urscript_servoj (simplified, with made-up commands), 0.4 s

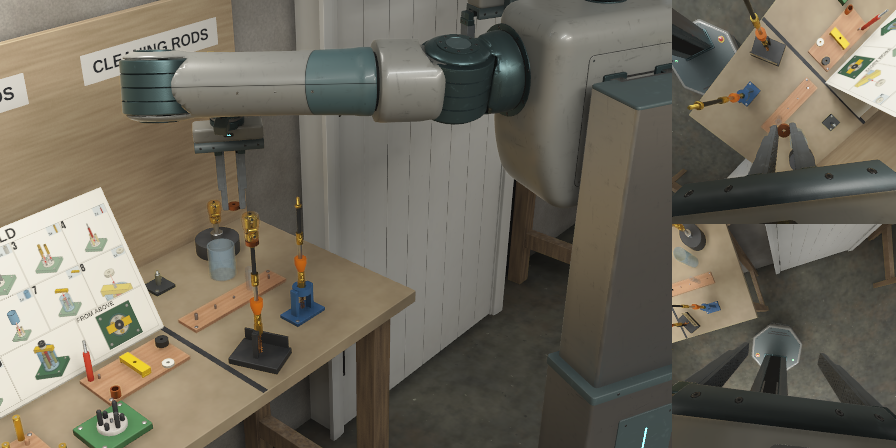R joints 102 18 -76 132 -70 95 -64, 362 -28 457, 0 0 -100, 0 -100 0, 128. L joints 99 75 -116 113 85 -73 -156, 493 473 233, 1 0 -100, 25 97 0, 22. Torso joints 868. Base. Camera -1003 885 1032, 81 -34 -48, -40 -92 -2
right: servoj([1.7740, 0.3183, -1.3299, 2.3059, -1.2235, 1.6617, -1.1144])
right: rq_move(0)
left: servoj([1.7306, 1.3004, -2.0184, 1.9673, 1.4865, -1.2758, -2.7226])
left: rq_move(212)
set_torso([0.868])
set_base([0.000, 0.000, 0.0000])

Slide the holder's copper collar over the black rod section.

right: servoj([1.7734, 0.3181, -1.3307, 2.3057, -1.2248, 1.6617, -1.1147])
left: servoj([1.8207, 1.3339, -1.9520, 2.2875, 1.5220, -1.4305, -2.6625])
left: rq_move(254)
set_base([0.000, 0.000, -0.0002])
